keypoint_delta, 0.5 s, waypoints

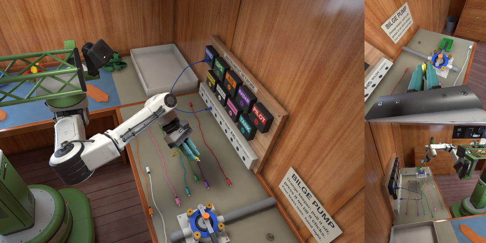R 82 755 568, 61 67 -42, -57 0 -82, 14. Base. Camera 1865, 4 71 70, 100 -5 0

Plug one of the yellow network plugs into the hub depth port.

R485502568511500547539500564 B500500500
